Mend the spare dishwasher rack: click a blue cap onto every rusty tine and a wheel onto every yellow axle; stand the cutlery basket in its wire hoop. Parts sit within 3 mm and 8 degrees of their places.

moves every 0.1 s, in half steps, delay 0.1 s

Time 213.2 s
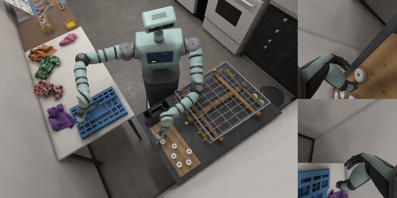C563 R365751341468594511467500405045t513510605i520568605m506568605e370705431 L494796315524594476570500572045t513489605i520432605m505432605e556749389

L503514504
L503520504
L503522504
L503522504
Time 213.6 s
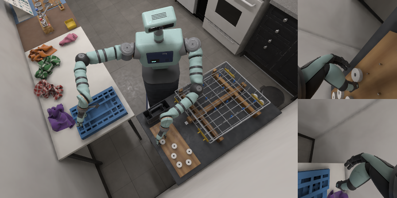C563 R365751341468594511467500406045t513510605i520568605m506568605e370705431 L494801315524594476570500572045t513489605i520432605m505432605e556751390

L503518504t500498500i500503500m500503500
L500512502t500496500i500505500m500505500
L500506502t500496500i500505500
Lt500496500i500505500m500505500
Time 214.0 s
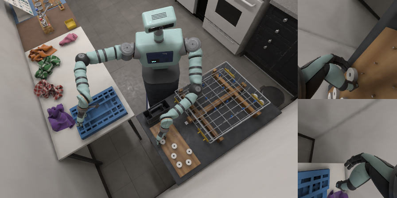C563 R365751341468594511467500405045t513510605i520568605m506568605e370705431 L494804315524594476570500572039t513487605i520436606m505435605e555753391

Lt500496500i500506500m500505500
Lt500496500i500506500m500505500
Lt500501500i500506500m500499500
Lt500493499i499503499m500502499
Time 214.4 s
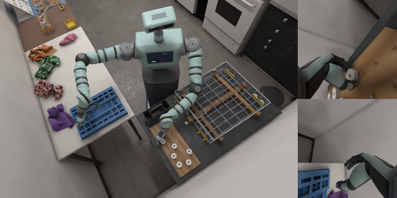C563 R365751341468594511467500406045t513510605i520568605m506568605e370705431 L494805315524594476570500572033t513486605i520441606m505439605e554753391

Lt501484497i499505498m500506498
Lt502480496i499507498m500508498
Lt502485497i499506498m500506498
L503492504t501485497i499508498m500508498
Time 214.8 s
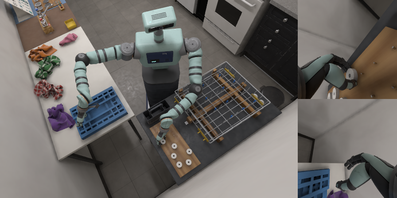C563 R365751341468594511467500405045t513510605i520568605m506568605e370705431 L494805315524594476570500572031t513483604i520441605m506439605e554753391

L505472503t501485497
L509448502t501484497
L531432504503496505500t501483496i499509498
L560428504504490511500
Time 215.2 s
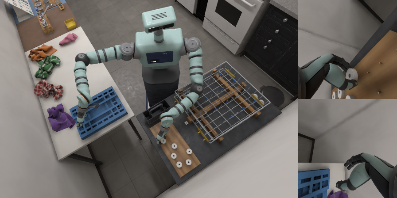C563 R365751340468594511467500405045t513510605i520568605m506568605e370705431 L495797315524594476570500572031t513484605i520441605m506439605e556751390

L584432504505486515500t502481495i499510498m499510497e580476502
L600440502508484519500t502479495e587476509
L605444504510484520500
L605444504510484520500
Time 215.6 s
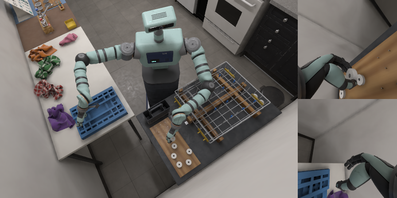C563 R365751341468594511467500405045t513510605i520568605m506568605e370705431 L516782316512598484560506580030t513483604i521441605m505440605e579745392

L605444504508482519500
L605446504508482519500
L605448506508484519500
L608452509508484521500
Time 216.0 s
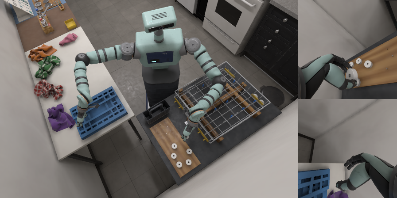C563 R365751341468594511467500405045t513510605i520568605m506568605e370705431 L535772317501599490550508586030t513483605i521441605m505440605e591742397

L609458513510482520500
L609464517510482518500
L611470523508484519500
L609476527508484519500
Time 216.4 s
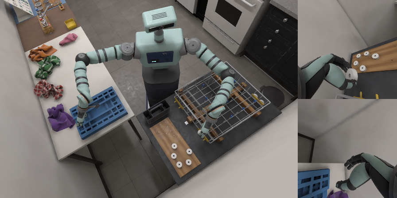C563 R365751341468594511467500405045t513510605i520568605m506568605e370705431 L558764320487599495537509592030t513483605i521441605m505440605e605738406

L610484531508484519500
L609490537508484519500
L608494542508482519500
L605498548510482518500
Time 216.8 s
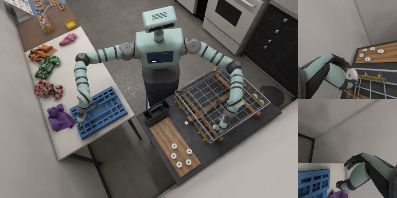C563 R365750341468594511467500405045t513510605i520568605m506568605e370705431 L582761327473596498524509597030t513483605i521441605m505440605e617735418

L599498558510484520500
L593498567508484521500t503479495i498511498
L584500575508484519500
L578500584508484519500
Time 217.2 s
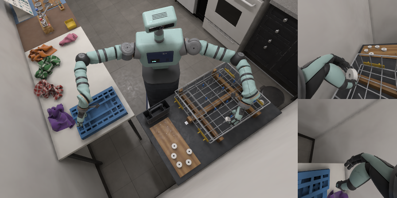C563 R365750340468594511467500405045t513510605i520568605m506568605e370705431 L603761340459591499510505599030t513483605i521441606m505440605e626732434

L567498593508484519500
L558500599510484518500
Re501502496 L549500600510484518500e510474590
Re501502496 L541500602510486520500e506516591
